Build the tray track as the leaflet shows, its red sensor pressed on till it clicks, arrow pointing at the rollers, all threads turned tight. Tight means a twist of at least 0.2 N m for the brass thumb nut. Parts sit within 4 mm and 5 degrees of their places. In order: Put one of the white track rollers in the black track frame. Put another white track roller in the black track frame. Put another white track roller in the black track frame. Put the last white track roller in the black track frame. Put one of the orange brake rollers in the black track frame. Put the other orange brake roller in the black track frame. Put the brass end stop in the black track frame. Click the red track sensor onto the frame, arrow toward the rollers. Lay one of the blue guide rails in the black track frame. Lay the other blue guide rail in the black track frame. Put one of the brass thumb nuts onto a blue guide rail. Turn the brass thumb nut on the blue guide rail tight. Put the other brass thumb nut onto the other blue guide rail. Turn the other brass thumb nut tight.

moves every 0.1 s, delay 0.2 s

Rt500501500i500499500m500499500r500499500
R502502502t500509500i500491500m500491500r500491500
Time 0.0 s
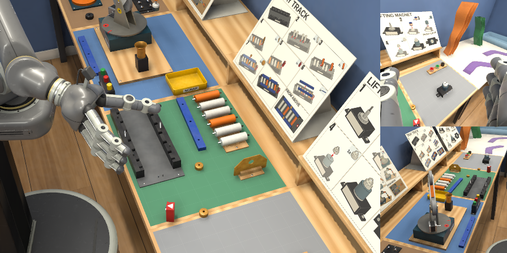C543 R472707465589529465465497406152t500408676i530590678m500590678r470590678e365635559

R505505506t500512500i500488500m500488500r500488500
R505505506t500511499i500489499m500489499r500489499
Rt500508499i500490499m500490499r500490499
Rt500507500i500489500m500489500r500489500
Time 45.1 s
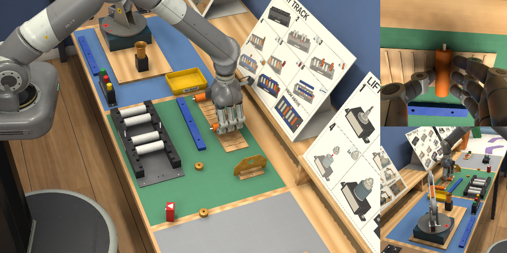C543 R533802577505600497536495407027t500474676i530524678m500524678r470524678e450674574

Ri500495500m500494500r500495500
hold
Ri500495500m500494500r500495500
Rt500502499i500499500m500498499r500499500
Rt500511496i500496498m500494497r500496498
Rt500520492i500492497m500491496r500492497
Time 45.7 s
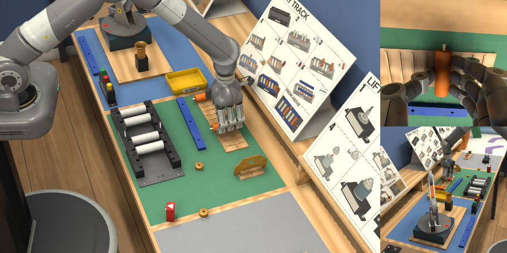C543 R533802576505600497536495407023t500474676i530520678m500520678r470520678e450674574

Rt500525490i500489496m500487496r500488496
Rm500488496
R500498500t500522491i500489496m500487496
R500496500m500487495r500488496
R500489500
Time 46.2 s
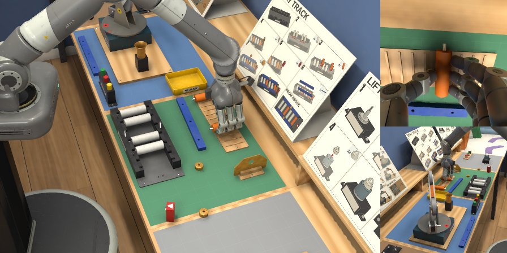C543 R533802577505600497536495407020t500476675i530520678m500520678r470520678e450674574

R499482499
R490475498500500497500
R478472497501500493500
R468475497503500489500
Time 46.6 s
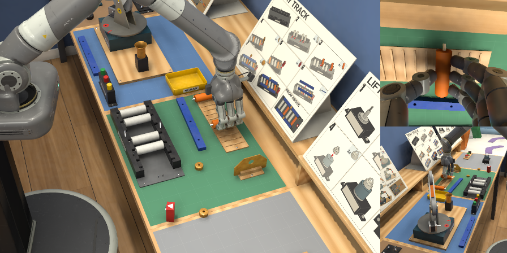C543 R531795576507600497535495407020t500476675i530519678m500520678r470520678e446668574

R463482496504499486500
R460488495505499484500
R456490494505500484500
R452492494504500488500
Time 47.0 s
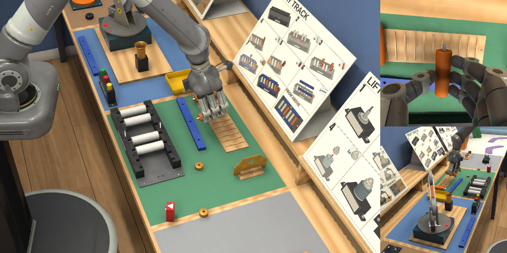C543 R516787575528596503535493407020t500476675i530519678m500520678r470520678e427651568

R448494494502500495500
R448495494500500503500
R449497495498500510500
R454500496497500516500
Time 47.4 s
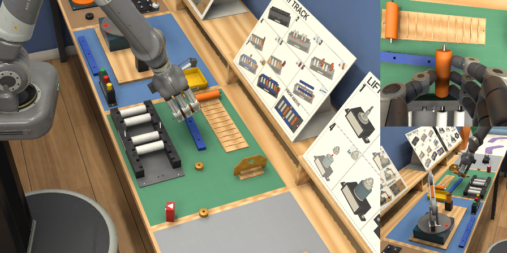C543 R494783572537593506534493406020t500476675i530519678m500520678r470520678e409641562

R462502496495501519500
R464506496494501518500
R459512496495500515500
R463518496496500510500
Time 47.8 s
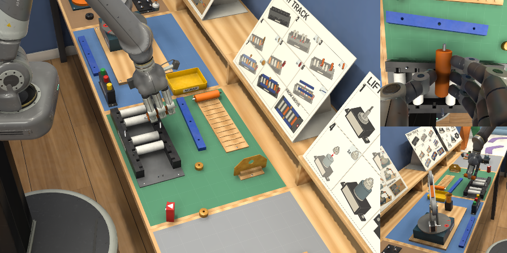C543 R475785570514599500535495406020t500476675i530519678m500520678r470520678e403639564

R478524497498500505500
R491521499
R498510500
hold
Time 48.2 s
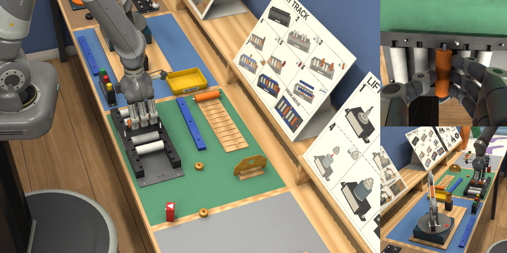C543 R464794569505600497535495407020t500476675i530519678m500520678r470520678e407641567

hold
hold
R500505499499500501500
R499510499499500502500
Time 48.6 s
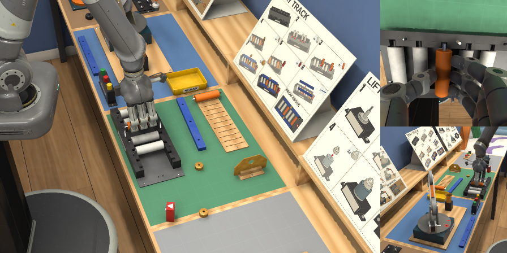C543 R464794569505600497535495407020t500476675i530519678m500520678r470520678e408641567

R500511500499500501500
R500510499
R500508499
R500507500
